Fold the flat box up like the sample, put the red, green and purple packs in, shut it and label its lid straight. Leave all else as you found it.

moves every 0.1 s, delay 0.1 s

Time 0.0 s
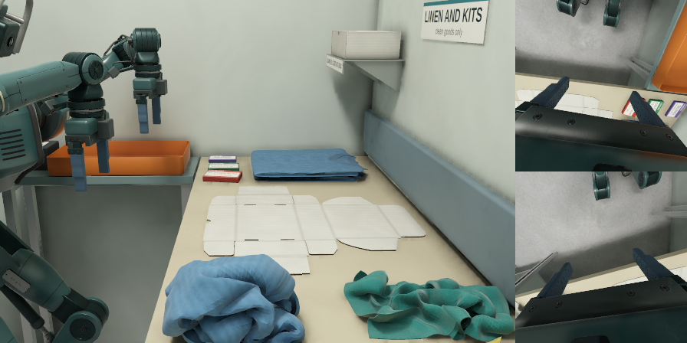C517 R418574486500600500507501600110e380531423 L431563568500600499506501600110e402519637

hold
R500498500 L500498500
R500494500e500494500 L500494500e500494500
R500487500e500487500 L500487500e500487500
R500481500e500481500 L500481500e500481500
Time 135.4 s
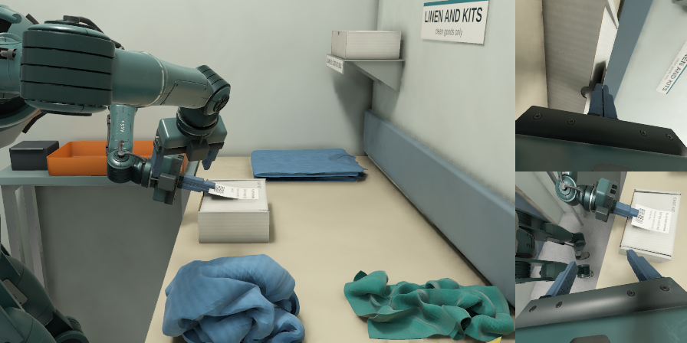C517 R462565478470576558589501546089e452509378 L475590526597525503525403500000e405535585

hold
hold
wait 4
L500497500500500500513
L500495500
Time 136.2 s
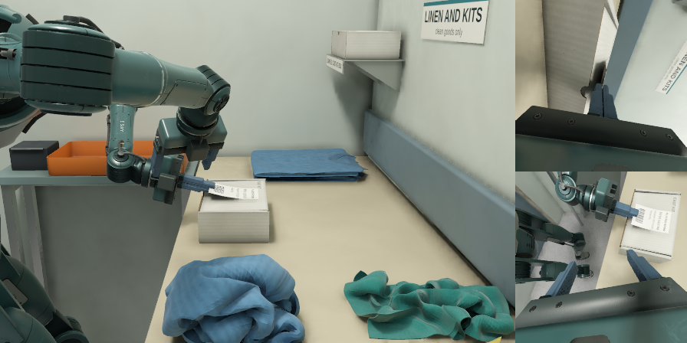C517 R462565478470576558589501546089e452509378 L475590526597525503525403500000e405535585

L499495500
L496496500
L489496500
L483495500
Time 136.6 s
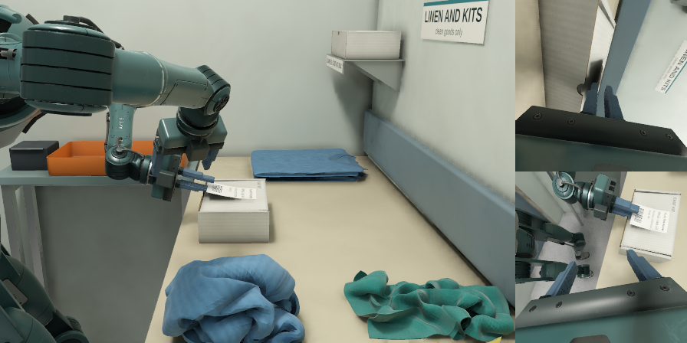C517 R462565478470576558589501546089e452509378 L473588526597525503525403500013e405534586

L479495500500500503500e497494506
L481493500500500507540
L494490501500500518540
L507487501500500529540e499468509
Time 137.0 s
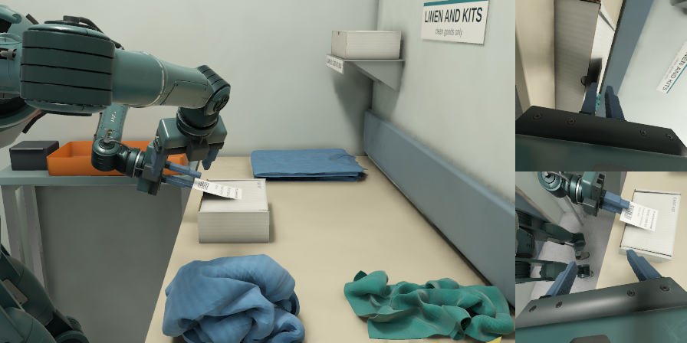C517 R462565478470576558589501546089e452509378 L465585526595532503532405501020e404532588

L513485500500500533540e498473508
L512487499499500533540e501481502
L514493500499500534534e509479493
L517499500499500535500
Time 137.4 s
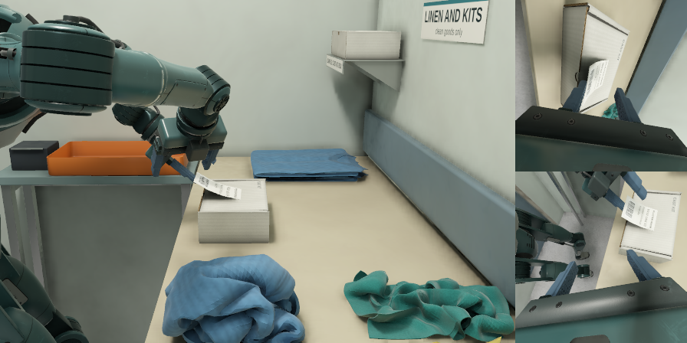C517 R462565478470576558589501546089e452509378 L471580526570571503571430502056e404521591

L520504500499500535500
L521506500499500535500
L518507499499500532500
L515508499499500529500
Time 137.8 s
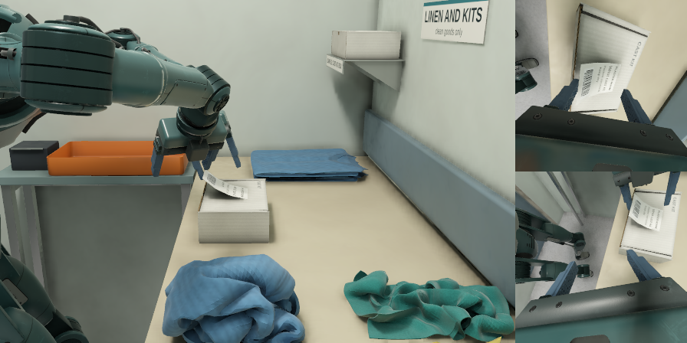C517 R462565478470576558589501546089e452509378 L480581526527596501596473503077e412513581

L511512500499500523500
L508521501499500513500
L505529501500500504500
L503528502
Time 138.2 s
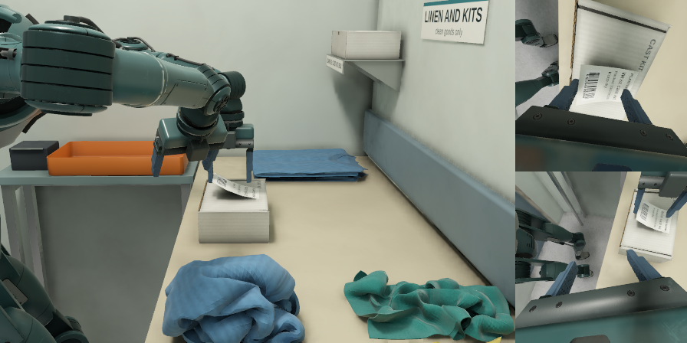C517 R462565478470576558589501546089e452509378 L484588526500600499600500503077e420519565

L502520501
L501510501
L500502501
L500494501
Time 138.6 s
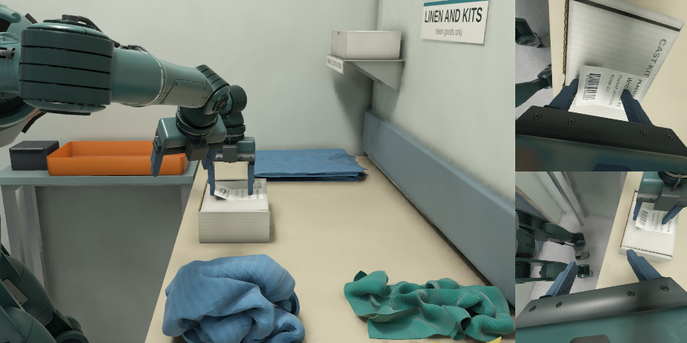C517 R462565478470576558589501546089e452509378 L484594526501600500600499502077e421523563

L500488501500500501460
L500489500500500501460
L499495500500500500460
L500499500500500500460
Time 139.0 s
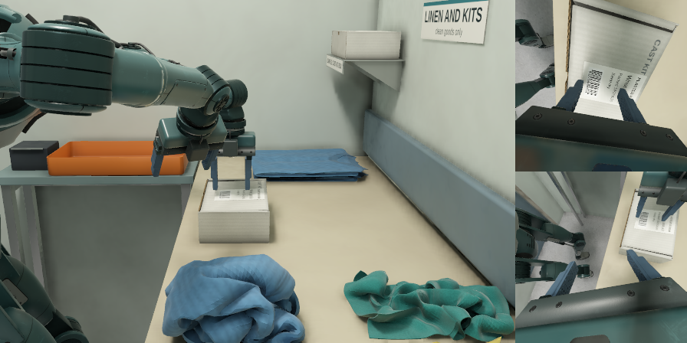C517 R462565478470576558589501546089e452509378 L484590526500600500600500502059e421522563

L500500501500500500466
L500500500
hold
hold
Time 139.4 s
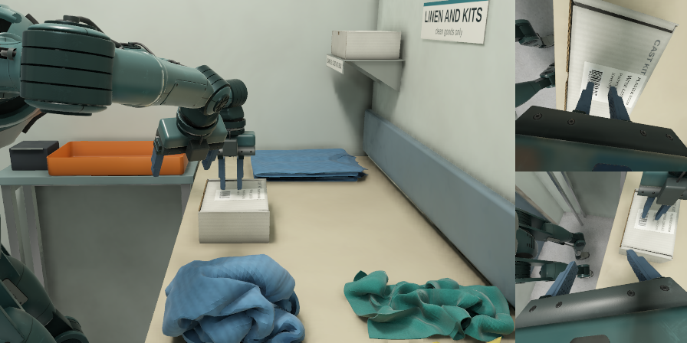C517 R462565478470576558589501546089e452509378 L484590526500600500600500502023e421522564

hold
L500502500
L500503500
hold
